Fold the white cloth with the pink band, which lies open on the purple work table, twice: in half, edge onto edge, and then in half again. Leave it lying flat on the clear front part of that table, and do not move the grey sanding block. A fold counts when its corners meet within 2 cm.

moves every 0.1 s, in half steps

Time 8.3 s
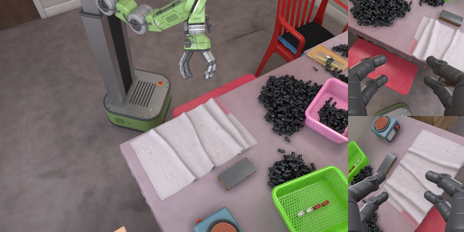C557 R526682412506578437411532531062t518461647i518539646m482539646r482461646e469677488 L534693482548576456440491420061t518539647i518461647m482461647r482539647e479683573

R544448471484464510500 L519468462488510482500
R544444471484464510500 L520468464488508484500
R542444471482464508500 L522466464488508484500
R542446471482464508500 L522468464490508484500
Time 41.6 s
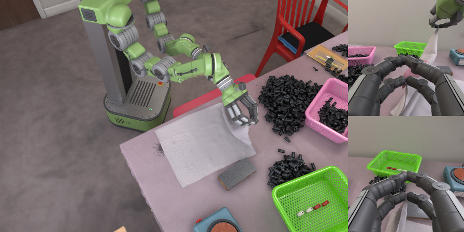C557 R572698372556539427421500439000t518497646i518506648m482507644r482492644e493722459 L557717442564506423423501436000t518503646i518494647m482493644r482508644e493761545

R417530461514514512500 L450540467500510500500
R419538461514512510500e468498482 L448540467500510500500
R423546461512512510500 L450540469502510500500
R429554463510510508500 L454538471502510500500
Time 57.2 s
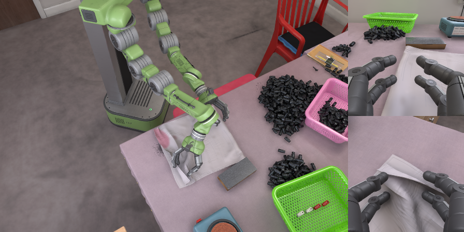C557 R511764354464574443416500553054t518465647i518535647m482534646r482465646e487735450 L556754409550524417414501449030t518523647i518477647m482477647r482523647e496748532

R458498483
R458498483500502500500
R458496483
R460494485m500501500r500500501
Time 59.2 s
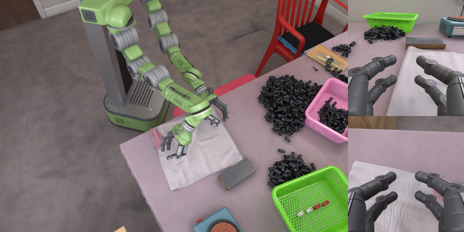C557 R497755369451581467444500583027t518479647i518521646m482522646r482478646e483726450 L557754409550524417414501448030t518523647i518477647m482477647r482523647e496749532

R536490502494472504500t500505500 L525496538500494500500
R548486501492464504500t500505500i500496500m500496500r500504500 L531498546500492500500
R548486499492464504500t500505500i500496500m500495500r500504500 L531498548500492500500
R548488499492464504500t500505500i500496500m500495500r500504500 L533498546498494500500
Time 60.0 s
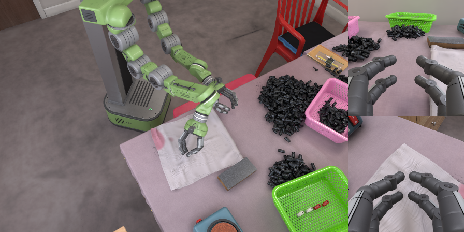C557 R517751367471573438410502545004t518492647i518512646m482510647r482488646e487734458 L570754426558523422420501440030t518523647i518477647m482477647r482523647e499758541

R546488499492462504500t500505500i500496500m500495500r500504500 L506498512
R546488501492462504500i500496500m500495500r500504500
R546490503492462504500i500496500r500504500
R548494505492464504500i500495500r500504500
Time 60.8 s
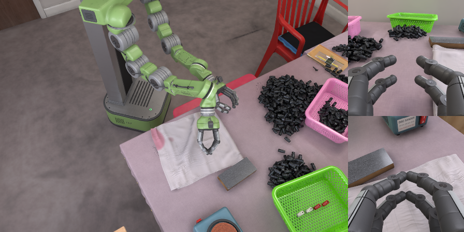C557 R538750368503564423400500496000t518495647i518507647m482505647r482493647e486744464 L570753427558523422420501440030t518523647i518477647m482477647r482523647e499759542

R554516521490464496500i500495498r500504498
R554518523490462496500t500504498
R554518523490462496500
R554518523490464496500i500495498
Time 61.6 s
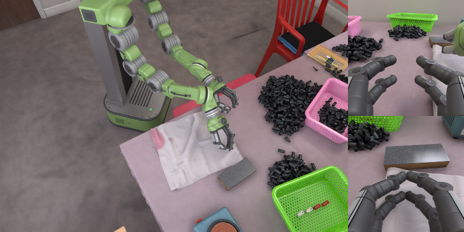C557 R561758376542554427413500450000t518495646i518508647m482505647r482492647e483757469 L570753427558523422420501440030t518523647i518477647m482477647r482523647e499759542

R512530508
R504526506
R502518504t500504499i500496498
R506506510500496500500t500516492i500479488m500478487r500521488
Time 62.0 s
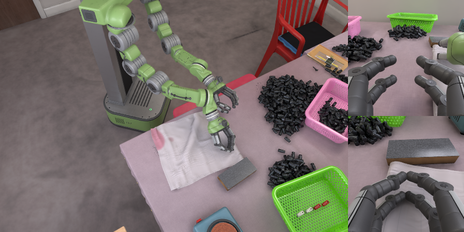C557 R563764377544553427414500448000t518495646i518508647m482504646r482493646e482759471 L570753427558523422420501440030t518523647i518477647m482477647r482523647e499759542

R514504518500490500500t500528482i500463473m500464472r500536474
R518504524500488500500t500533476i500456464m500456462r500543465
R520502526500488500500
R520502526502490500500m500457463
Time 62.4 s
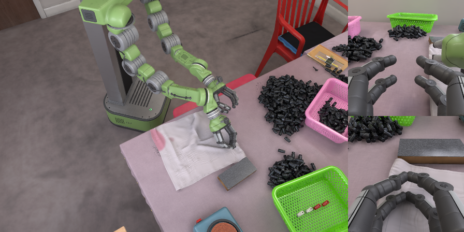C557 R566764381549552430418499442000t518498646i518507646m482503646r482495645e482760472 L570753427558523422420501440030t518523647i518477647m482477647r482523647e499759542

R522502526502490500500
R520502526500488500500r500542467
R520502526500488500500
R520502524500488500500
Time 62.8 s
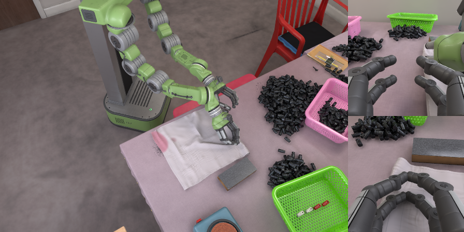C557 R571764385554552434423499436000t518498646i518507646m482504646r482495645e482760473 L570753427558523422420501440030t518523647i518477647m482477647r482523647e499759542

R520502524502490500500
R512502516
hold
R502502504500498500500
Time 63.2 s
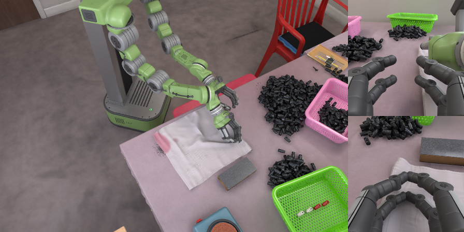C557 R574764388557553437426500433000t518498646i518507646m482504646r482495645e483760473 L570753427558523422420501440030t518523647i518477647m482477647r482523647e499759542

hold
hold
R502502514
R504500522
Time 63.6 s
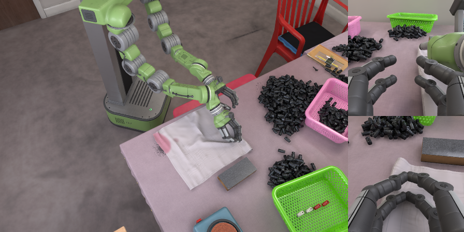C557 R574764389557552437426500433000t518498646i518507646m482504646r482495645e483760473 L570753427558523422420501440030t518523647i518477647m482477647r482523647e499759542

R502486520
R496468508502502500500t500531477i500457465m500457464r500541467
R484456496502508500500t500520486i500468478m500469477r500530479
R470458490504518502500t500498497i500493494m500495494r500505495
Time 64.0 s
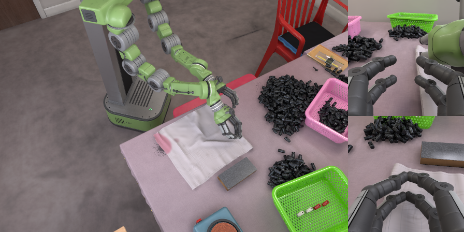C557 R573758390555553436424500435000t518497645i518507646m482504646r482494645e484759474 L571753427558523422420501440030t518523647i518477647m482477647r482523647e499759542

R456466485506528504500t500481501i500513501m500517501r500485502
R446470479508534504500t500480502i500517502m500519502r500482502
R440474477510538504500t500485502r500485503
R440474475510538504500i500508501m500508501
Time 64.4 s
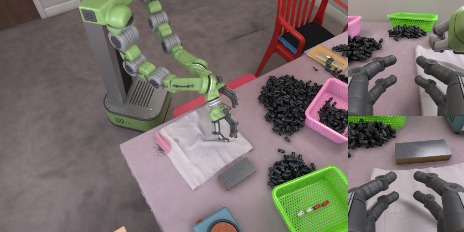C557 R561753386537559428411502455028t518477647i518521647m482521647r482479647e485754473 L570753427558523422420501440030t518523647i518477647m482477647r482523647e499759542

R440474475508538506500i500503500m500503500
R438474475508540506500r500499500
R438476477510540504500
R440478477510540504500 L498498500
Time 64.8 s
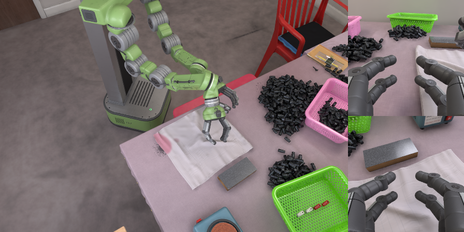C557 R548749380515565425402502481030t518477647i518523647m482523647r482477647e487748470 L570753427558523422420501440030t518523647i518477647m482477647r482523647e499759542

R442484481508538504500 L494500486500504502500
R446492483508538502500 L488502472502506502500
R448500485508538500500 L486502464502508500500
R448504487508540498500 L483504462502508500500
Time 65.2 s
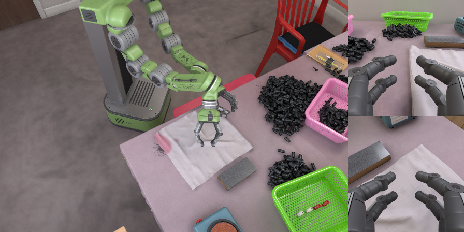C557 R536748376495569428400501508030t518477647i518523647m482523647r482477647e488742467 L568754421555525420417501444030t518523647i518477647m482477647r482523647e500755539

R448506489506540496500 L483504462502508502500
R450504489506540496500 L483502462502508502500
R450506489508538498500 L484504464502510502500
R448506489508538498500 L486504466502508502500
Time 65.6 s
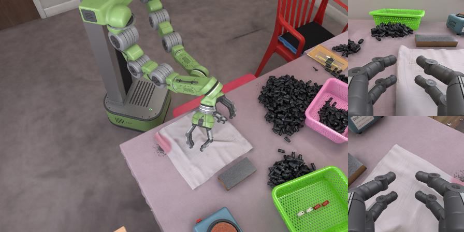C557 R525750374477573435407503536030t518477647i518523647m482523647r482477647e489737463 L565756412550527417414501449030t518523647i518477647m482477647r482523647e500748534

R448506491506538496500 L490500480
R448506491506538496500 L494498494500502500500
R450506491508538498500
R448506489508540498500 L500498504
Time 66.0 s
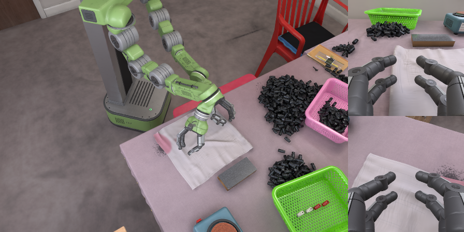C557 R514752371463577447420502560030t518477647i518523647m482523647r482477647e488732458 L564756410548527417413501450030t518523647i518477647m482477647r482523647e501745532

R448508489508540496500
R448508489506538496500
R448506491506538496500
R452506493506536498500
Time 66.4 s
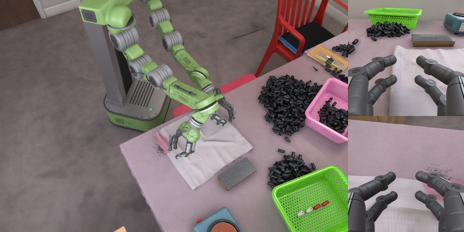C557 R504754369453580463440501580030t518477647i518523647m482523647r482477647e487726451 L564756410548527417413501450030t518523647i518477647m482477647r482523647e501745532

R468502496504522498500
R486500500502508500500
hold
R500496504500500500500
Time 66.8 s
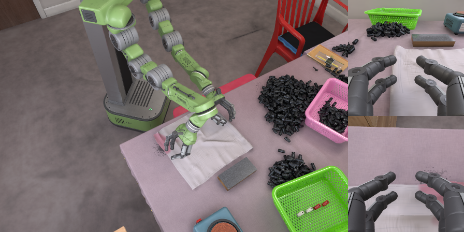C557 R501754369450581468445500584030t518477647i518523647m482523647r482477647e486723449 L564756410548527417413501450030t518523647i518477647m482477647r482523647e501745532

hold
L498500502
R498498502 L498514498502494500500
L496528496502488502500
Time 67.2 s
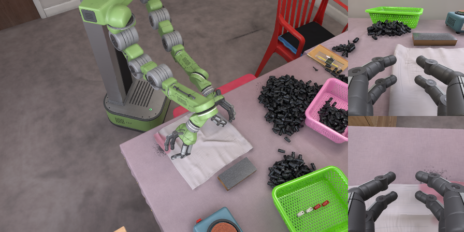C557 R501754369451581468445500584030t518477647i518523647m482523647r482477647e486723449 L564757410550528418414501449030t518523647i518477647m482477647r482523647e501744532

L494530496502490502500
L494526500
L498516504
L500512508
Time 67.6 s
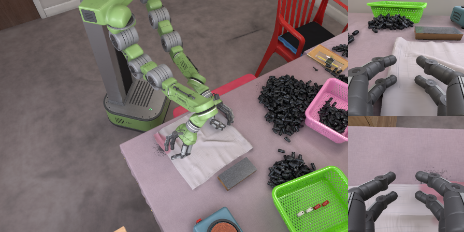C557 R501754369451581468445500584030t518477647i518523647m482523647r482477647e486723449 L564764409553529420416501445030t518523647i518477647m482477647r482523647e499743530

L508502512
L516502516
L520500518
L520500518
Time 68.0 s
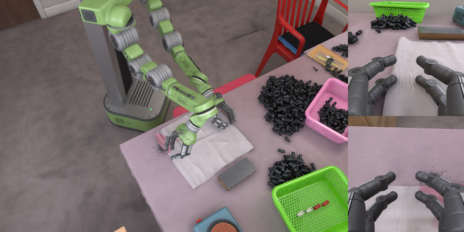C557 R501754369451581468445500584030t518477647i518523647m482523647r482477647e486723449 L567764411553529420416501445030t518523647i518477647m482478646r482524647e501744531

L520500520r500498499
L520500518
L512500514r500497499
Lr500497499
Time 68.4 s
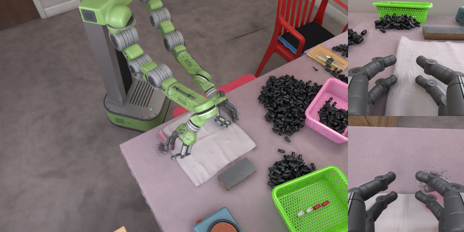C557 R501754369451581468445500584030t518477647i518523647m482523647r482477647e486723449 L571764413553529420416501445030t518523647i518477647m482478646r482524647e503745533

Lm500499501r500497499
Lr500496499
Lt500497500i500502500m500502500r500496500
L500500504t500496499i500506498m500506498r500494499
L502500504t500488496i500519493m500518493r500482494
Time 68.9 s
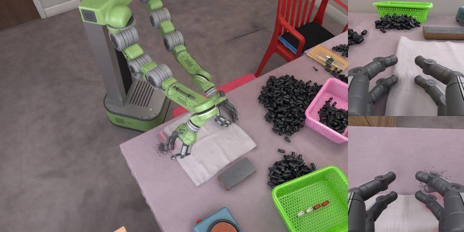C557 R501754369451581468445500584030t518477647i518523647m482523647r482477647e486723449 L571764414553529420416501445023t518520646i518481646m482481646r482522646e503745533

L502500506t500497500i500503500m500503500r500496500
L502500506t500495499i500506499m500506499r500492498
Lt500487495i500517493m500518493r500481492
L502500506t500499501i500500502m500500502r500499502
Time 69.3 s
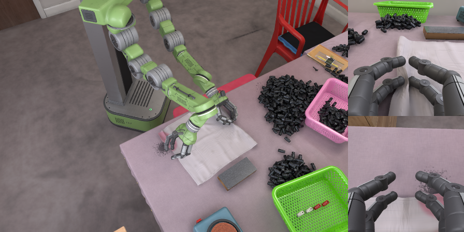C557 R501754369451581468445500584030t518477647i518523647m482523647r482477647e486723449 L571764414553529420416501445000t518508643i518495641m482493643r482509643e503745533

Li500494503m500495503r500503503
L502498506t500498500i500504499m500506498r500493498
L502500506t500501502i500498502m500499502r500502502
L502500506t500498502i500501502m500501502r500499502
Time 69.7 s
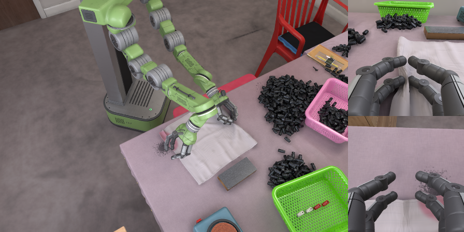C557 R501754369451581468445500584030t518477647i518523647m482523647r482477647e486723449 L572764414553529420416501445003t518511646i518492645m482491645r482511645e503746533

L502500506t500499502i500499503m500500502r500499502
L502500504t500495500i500503501m500504501r500496501
L502500504t500494500i500505500m500505500r500495500
Lt500494500i500506500m500505500r500494500
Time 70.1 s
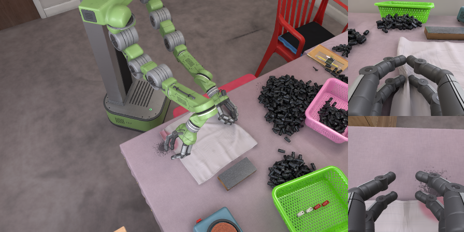C557 R501754369451581468445500584030t518477647i518523647m482523647r482477647e486723449 L573764415553529420416501445000t518507647i518493647m482493647r482510648e504745534

L500498504t500494500i500506500m500507500r500492499
L498496504t500494499i500507499m500507499r500497498
L498494502t500488494i500517491m500517491r500481491
L498492502t500476485i500534478m500533478r500464478
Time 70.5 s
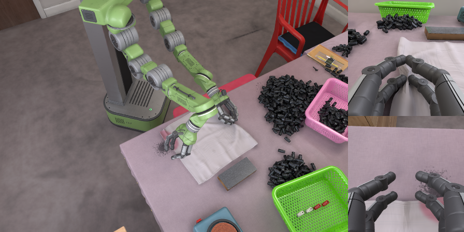C557 R501754369451581468445500584030t518477647i518523647m482523647r482477647e486723449 L573764415553529420416501445000t518504648i518494648m482495648r482511648e504746534

L498486502t500466476i500546462m500545463r500451463
L498482504t500465474i500548458m500547459r500449459
L498482504
L498486504
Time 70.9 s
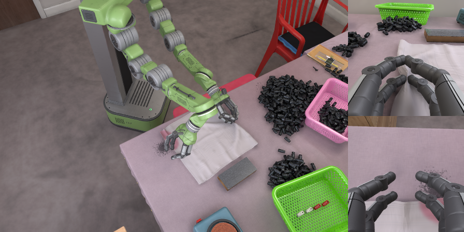C557 R501754369451581468445500584030t518477647i518523647m482523647r482477647e486723449 L573761415553529420416501445000t518503647i518494648m482494648r482510648e504745534

hold
L498494504
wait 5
L498496504
hold
hold
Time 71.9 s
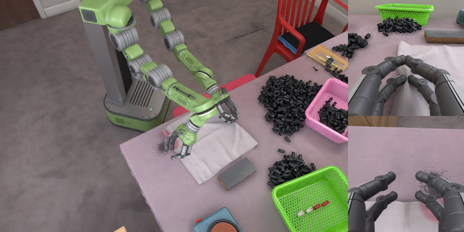C557 R501754369451581468445500584030t518477647i518523647m482523647r482477647e486723449 L573760415553529420416501445000t518503647i518494648m482494648r482510648e504745534

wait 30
L504500508
L510502512
L514504514
L514504514
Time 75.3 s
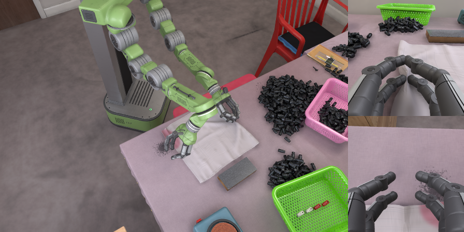C557 R501754369451581468445500584030t518477647i518523647m482523647r482477647e486723449 L574761416553529420417501445000t518503647i518494648m482494648r482510648e504746534

L512504514
L512504512
L508502508
L502500506
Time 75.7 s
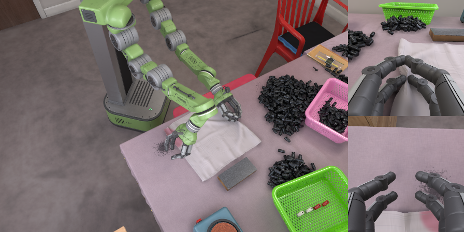C557 R501754369451581468445500584030t518477647i518523647m482523647r482477647e486723449 L577762418553529420416501445000t518503647i518494648m482494648r482510648e506746535

hold
hold
hold
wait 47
R504498506500498500500
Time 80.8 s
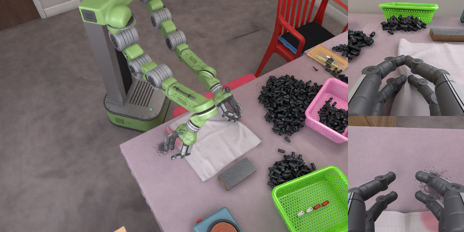C557 R501754369451581468445500584030t518477647i518523647m482523647r482477647e486723449 L577762418553529420416501445000t518503647i518494648m482494648r482510648e506746535

R530500524498490500500
R561502545498480502500
R579504557496476504500
R583504557496476504500
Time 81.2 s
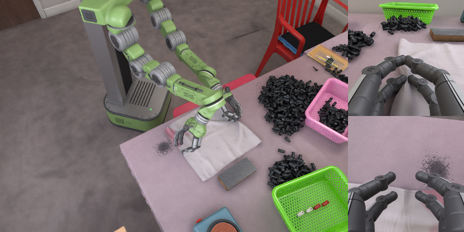C557 R514755377454579460434501575030t518477647i518523647m482523647r482477647e490726455 L577762418553529420417501445000t518503647i518494648m482494648r482510648e506746535

R581504557496476504500
R579504555498474504500
R579504555496474502500
R575510553498476502500
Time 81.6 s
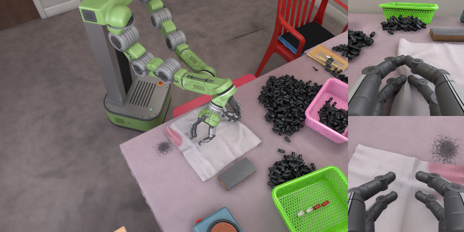C557 R529756386459577451423500564030t518477647i518523647m482523647r482477647e496729463 L577762418553529420416501445000t518503647i518494648m482494648r482510648e506746535

R555516539498484502500
R532522524
R516526514
R510528510
